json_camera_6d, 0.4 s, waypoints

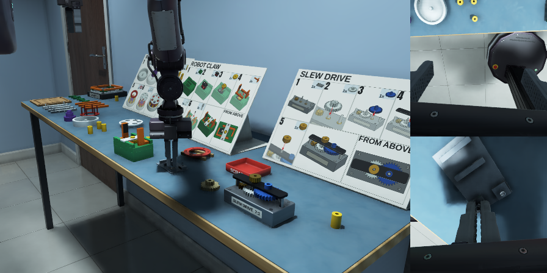R -92 70 973, 0 96 28, 100 -2 6, 5. L -451 -371 1213, 0 96 28, 51 24 -82, 110. Base. Camera 375, 0 -96 -29
{"right": {"position": [-0.092, 0.070, 0.973], "rotation": [-0.066, -0.280, 0.958, 0.998, -0.017, 0.064], "gripper": 0.005}, "left": {"position": [-0.451, -0.371, 1.213], "rotation": [0.857, -0.142, 0.494, 0.515, 0.244, -0.822], "gripper": 0.110}, "base": [0.000, 0.000, 0.000]}

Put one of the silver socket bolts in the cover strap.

{"right": {"position": [-0.102, -0.023, 0.964], "rotation": [-0.171, -0.280, 0.944, 0.985, -0.049, 0.164], "gripper": 0.000}, "left": {"position": [-0.451, -0.371, 1.213], "rotation": [0.857, -0.142, 0.494, 0.515, 0.245, -0.822], "gripper": 0.110}, "base": [0.000, 0.000, 0.000]}
